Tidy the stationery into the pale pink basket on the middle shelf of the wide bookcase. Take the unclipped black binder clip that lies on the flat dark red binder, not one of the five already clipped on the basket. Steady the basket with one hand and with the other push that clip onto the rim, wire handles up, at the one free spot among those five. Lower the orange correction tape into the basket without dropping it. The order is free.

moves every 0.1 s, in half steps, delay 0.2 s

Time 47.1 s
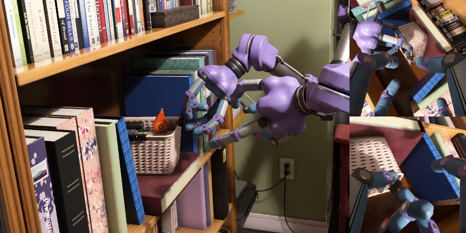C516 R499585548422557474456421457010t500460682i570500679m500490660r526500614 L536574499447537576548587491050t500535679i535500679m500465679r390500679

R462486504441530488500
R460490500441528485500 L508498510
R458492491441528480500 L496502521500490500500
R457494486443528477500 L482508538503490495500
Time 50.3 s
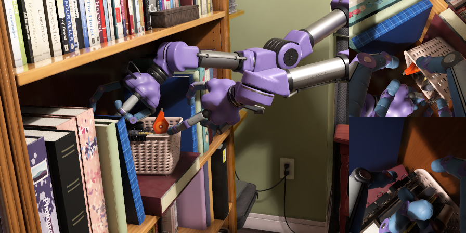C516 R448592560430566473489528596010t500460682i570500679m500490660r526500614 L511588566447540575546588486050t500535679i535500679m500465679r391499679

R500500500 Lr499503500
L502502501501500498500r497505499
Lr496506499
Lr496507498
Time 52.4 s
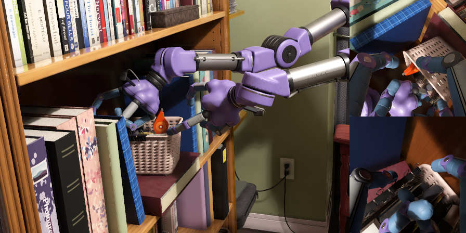C516 R447597560431567472489528595010t500460681i570500679m500490659r526500614 L511589566447540574545588485050t500535679i535500679m500465679r389500677

Lr505503503
Lr505501503
Lr504499503
R500502500501500498500t500497499m500502502 Lr502498502
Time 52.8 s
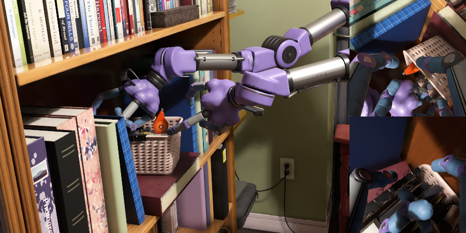C516 R447597560431567472489528595010t500460681i570500679m500490660r526500614 L510588565446540574545588485050t500535679i535500679m500465679r392502679

Rm500502503 L502502501r500497500
Rt500497499m500503503 Lr498498498
Rt500496499m500503503 L502500501r495500497
Rt500496499m500500501 Lr495502497
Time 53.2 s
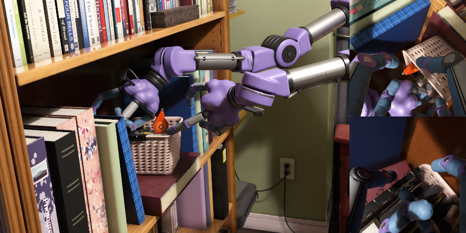C516 R447597560432568473489528595014t500458681i570500679m500492662r526500614 L510589565446540574545588485050t500535679i535500679m500465679r393498681

Rt500496499m500499500 Lr495505496
Rt500497499 Lr496506497
Lr497507498
Lr499506500
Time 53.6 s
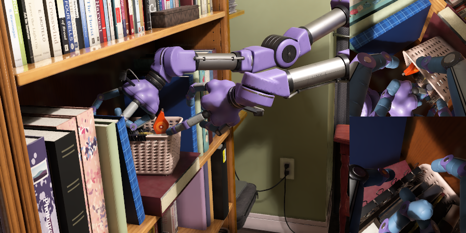C516 R447597560432568473489528595020t500453679i570500679m500492663r526500614 L510589566447540574545588485050t500535679i535500679m500465679r389499678

Rt500501500 Lr503505503
Rt500501500 Lr505503503
Lr505501503
Lr506500503
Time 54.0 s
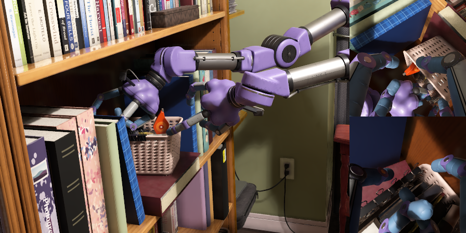C516 R447597560431568473489528595020t500453679i570500679m500492663r526500614 L510588566446540574545588485050t500535679i535500679m500465679r390502679

R500498500 Lr505499502
R499490502497498498500 Lr504499501
R498480506493496496500 Lr502499500
R496472507489496495500 Lr498501498
R498472503489494495500 Lr495502497
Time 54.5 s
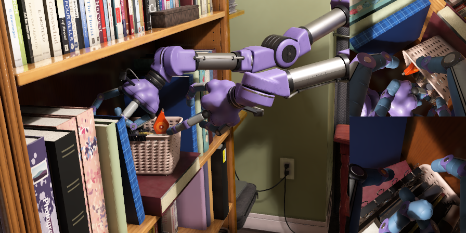C516 R447596560432568471489529595020t500453679i570500679m500492663r526500614 L510589565446540574545588485050t500535679i535500679m500465679r394499680

R499484509490494493500 Lr493504496
R500496522490494493500 Lr492505496
R500504526489494495500 Lr492505497
R500506522489494495500 Lr497505500
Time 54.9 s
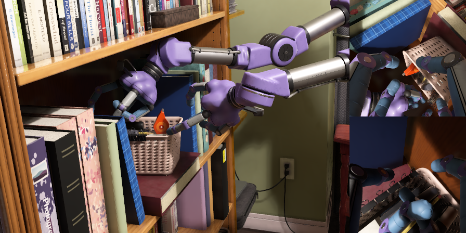C516 R447591562436568463486537592020t500453679i570500679m500492663r526500614 L510589566447540574545588485050t500535679i535500679m500465679r390500678

R500504512492496494500 Lr502504502
R499500504497498498500 Lr505503503
Lr507502504
R500500500 Lr506502503
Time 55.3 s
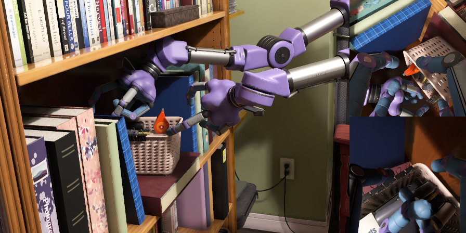C516 R447592565440567457485543589020t500453679i570500679m500492663r526500614 L510588566446540574545588485050t500535679i535500679m500465679r389501678

Lr505501502
R500504500 Lr501500499
R500510500 Lr495500497
R500514500 Lr495501497
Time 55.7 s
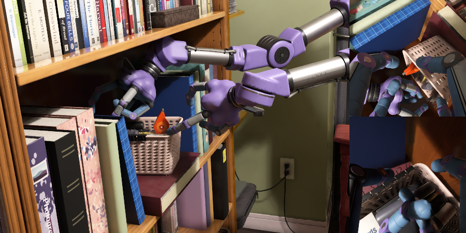C516 R447592565440567457484543589020t500453679i570500679m500492663r526500614 L510589565446540574545588485050t500535679i535500679m500465679r392500681

R499514497 Lr495501496
R498516499 Lr496502497
R500518500 Lr497503498
R502522501 Lr499503501
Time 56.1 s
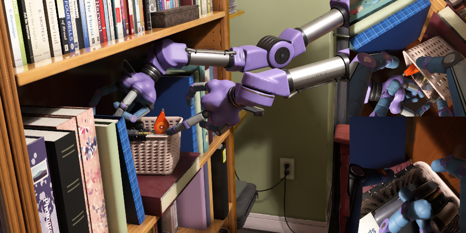C516 R447595565440567457485543589019t500454679i570500679m500492663r526500614 L510589566446540574545588485050t500535679i535500679m500465679r389499677

R502526501t500500499 Lr505504503
R502526501t500501499 L498502499r505503504
Rt500503499 Lr505503503
Rt500505500 Lr505502503
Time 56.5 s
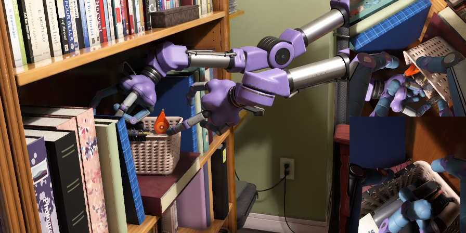C516 R447596566439566456484545588020t500453678i570500679m500492663r526500614 L511588566446540574545588485050t500535679i535500679m500465679r389500678

Rt500506501 Lr505502502
R502524501t500507502 Lr504501501
R502528501 Lr498501498
R502536501 L499504502r495501497
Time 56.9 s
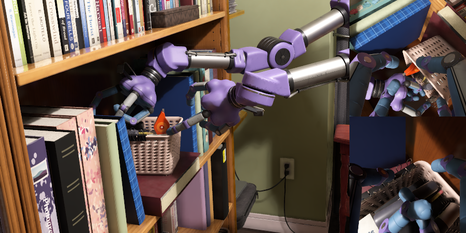C516 R447596565439565455484545588018t500455678i570500679m500492663r526500614 L510589565446540574545588485050t500535679i535500679m500465679r392500680

R502542501t500502500 L500506500r495501496
R501548503t500500499 Lr495501497
R501548503t500498498
R502546501t500499497 Lr497503499
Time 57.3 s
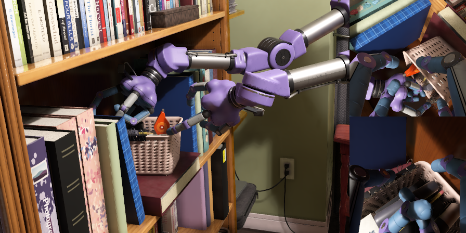C516 R447596565439564454483547587017t500455679i570500679m500492663r526500614 L511589566446540574545588485050t500535679i535500679m500465679r390499678

Rt500502497 Lr500504501
Rt500506498 Lr505505503
Rt500510500 L498502499r505506503
Rt500508504 Lr505507503
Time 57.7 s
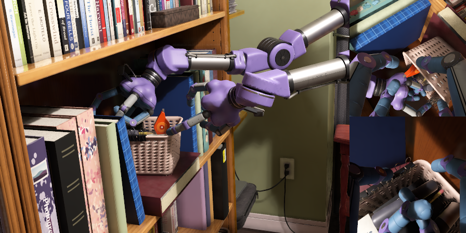C516 R447597566439564454484547587022t500451676i570500679m500492663r526500614 L511589566446540574545588485050t500535679i535500679m500465679r389499678

R506536499
R504528501t500507504 Lr502506501
R503516499t500504504 Lr500504499
R501504498t500503502 L500504500r496503497
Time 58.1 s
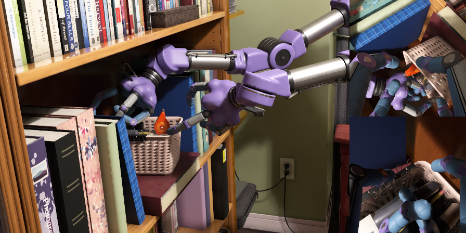C516 R447596565439564453484547587017t500455679i570500679m500492663r526500614 L511589566446540574544588484050t500535679i535500679m500465679r392501681

R501494498510500499500t500499499 L501500498r495502496
R498482499509500508500t500492497 L502488494r494501496
R504470498506502516500t500491497 L502474482r493501496
R524462492501504520500t500491497 L502458461r495499498
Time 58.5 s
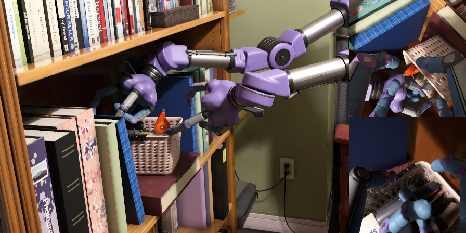C516 R448594565439566456483544588015t500457681i570500679m500492663r526500614 L510588565446540574545588484050t500535679i535500679m500465679r391501678

R547466488500504522500t500498499 L502452442498500499500r501498502
R565468481498504525500t500502501 L504456433497498501500r504498503
R576468479498504528500t500504502 L504466433498498503500
R583474480502502523500t500503501 L506470430498496503500
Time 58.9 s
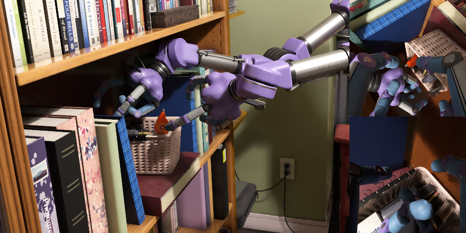C516 R454587563429557458479540589024t500449678i570500679m500492663r526500614 L511580556446541574545588484050t500535679i535500679m500465679r386500677

R583480483508500517500 L507474421498494503500
R587486495509498511500 L510472416498494503500
R596492511507496504500 L514476413499494502500r501500500
R595490520505498503500 L513480418499492502500
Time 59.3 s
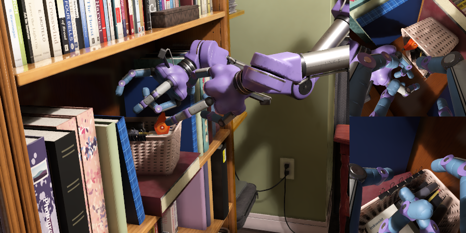C516 R471581559421547461474533591020t500452679i570500679m500492663r526500614 L511574540443541571544589484050t500535679i535500679m500465679r389500679

R590484516502498504500 L514486425499494502500
R572482511502498504500 L514492435499494502500
R548486508 L514496447
R524492504502500501500 L508496467
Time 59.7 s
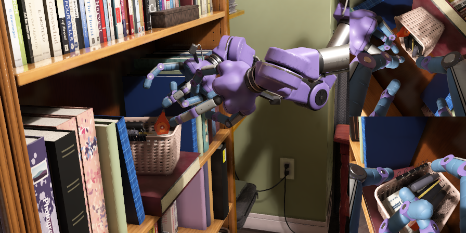C516 R490578562420545460472530591020t500452679i570500679m500492663r526500614 L514570523439541568543589486050t500535679i535500679m500465679r390500679

R509498501 L503498485498498499500
hold
hold
hold
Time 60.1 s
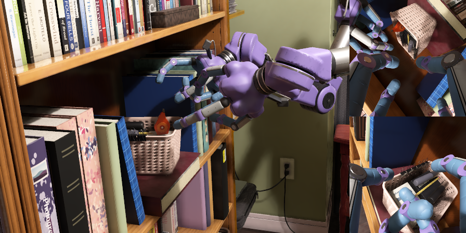C516 R495577563419545461471528591020t500452679i570500679m500492663r526500614 L516569517438541567544589486050t500535679i535500679m500465679r390500679

hold
hold
hold
hold
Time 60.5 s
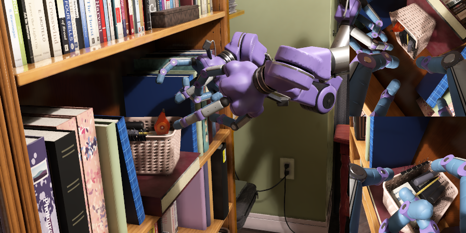C516 R495577563420545461471528591020t500452679i570500679m500492663r526500614 L516569517438541567544589486050t500535679i535500679m500465679r390500679

hold
hold
hold
hold
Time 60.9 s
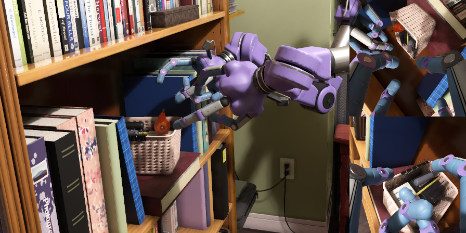C516 R495577563420545461471529591020t500452679i570500679m500492663r526500614 L516569517438541567544589486050t500535679i535500679m500465679r390500679

done
